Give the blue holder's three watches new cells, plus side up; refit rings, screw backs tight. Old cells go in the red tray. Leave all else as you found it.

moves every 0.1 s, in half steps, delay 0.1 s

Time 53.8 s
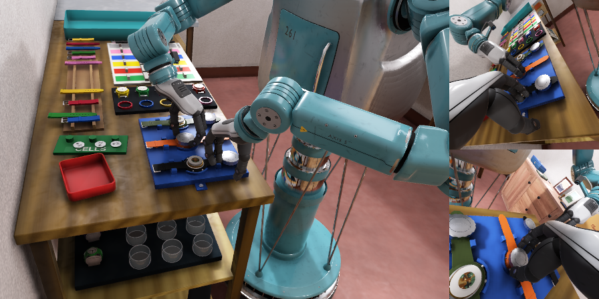C535 R490616430500600500581500442041t514518624i525573625m506574625e474569511 L514611397500600500566500425049t515486625i524421625m506421626e592562347

Rt500498500i500502500m500503500
Rt500498500i500503500m500503500
Rt500496500i500506500m500504500
Rt501498500i499505500
Ri499503500
hold
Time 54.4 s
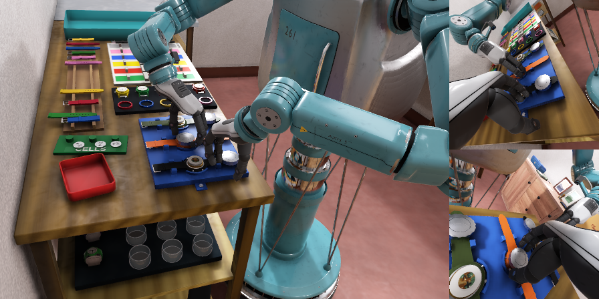C535 R490616430500600500581500442049t514514625i524578626m506578626e474569511 L514611397500600500566500425049t515486625i524421625m506421626e592562347

R500500500500504500500
R500500500500512500500
R500500500500538500500
R500502502500576500500
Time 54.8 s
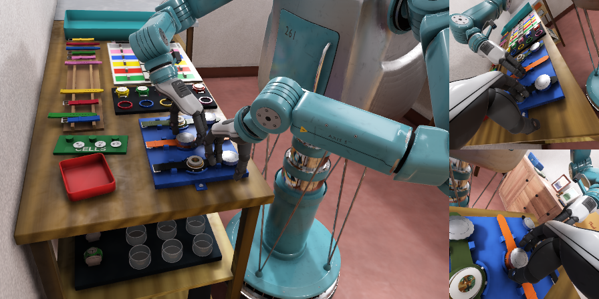C535 R490616429500600500573500432049t515514625i524579626m506578626e474569514 L514611397500600500566500425049t515486625i524421625m506421626e592562347

R500502502500602500500
R500500500498610500500
R502498498498612500500
R502498498498614500500
